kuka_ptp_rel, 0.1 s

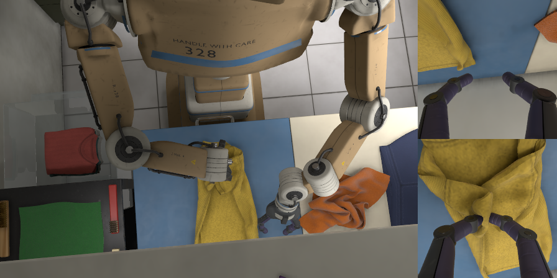R joints 77 -3 -107 77 -68 -19 101, 379 -41 862, 16 3 -99, 36 93 9, 0, tips 0 -10 145, 0 7 144. L joints 49 15 -56 76 -45 -59 0, 555 119 915, 58 -9 -81, 16 99 0, 44, tips 0 31 146, 0 -30 147. Torso joints 595. Base. Camera 395 -70 1972, -12 1 -99, 8 100 0

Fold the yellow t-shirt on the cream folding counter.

R: PTP_REL {A1 -0.04, A2 0.02, A3 -0.01, A4 0.10, A5 -0.01, A6 -0.07, A7 0.06}
R: GRIP(0.0)
R: SET_index({index_x 0.0, index_y 1.0, index_z 0.6})
L: GRIP(44.3)
